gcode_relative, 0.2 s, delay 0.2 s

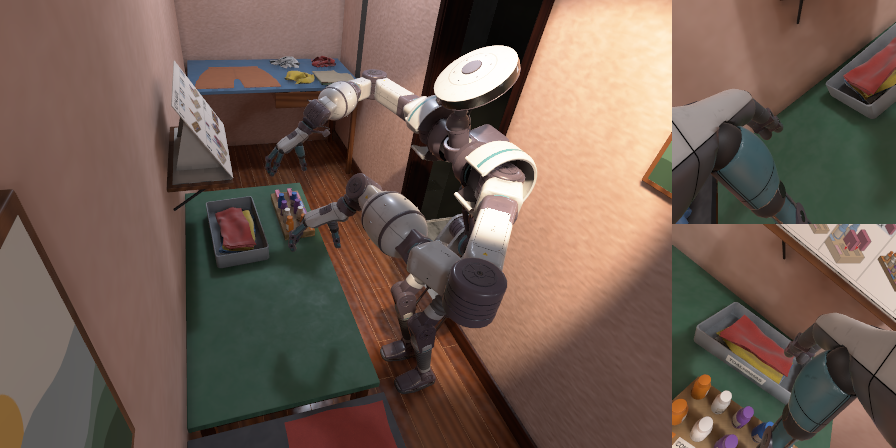R 582 -364 254, 6 2 -100, 98 16 6, 119, tips 22 -13 152, 30 128 154, 5 130 154. L 585 101 254, 6 -1 -100, -99 15 -6, 119, tips 22 14 152, 30 -130 154, 6 -130 155. Base. Camera 861 1038 1110, -27 -74 -62, -96 29 7

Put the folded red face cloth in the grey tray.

T1 G91 G1 X-10.4 Y1.0 Z4.7 A-0.1 B-0.3 C0.0 S119.0
T2 G91 G1 X-11.2 Y24.3 Z4.5 A-0.1 B-0.4 C-0.6 S119.0
